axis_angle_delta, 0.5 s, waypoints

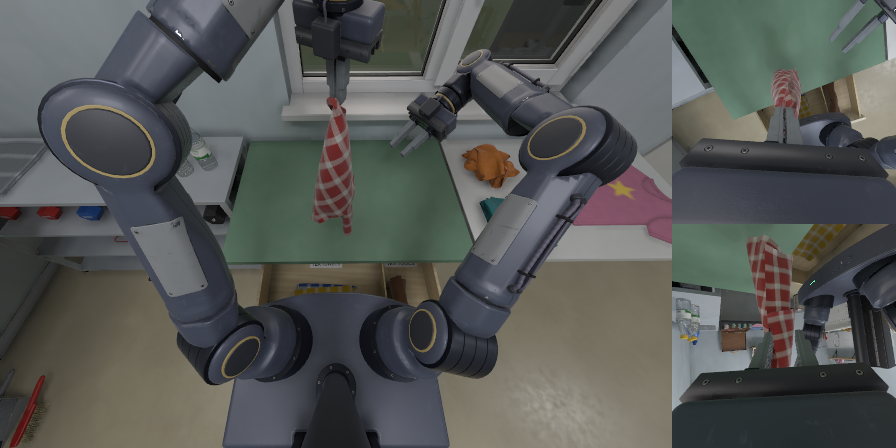R 483 -161 1090, -47 71 -53, -84 -55 1, 30. L 426 -4 1257, 8 -1 -100, -45 -89 -3, 2. Base. Head 0 60. Camera 40 -1 1481, 50 0 -87, 0 -100 0

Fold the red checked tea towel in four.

right position: 0.5 0.6 1.5; rotation: 0.73 0.44 0.53 4.7
left position: -0.6 -0.7 0.0; rotation: 0.09 0.06 -0.99 7.8; gripper: 0.0
base: 0.0 0.0 0.0
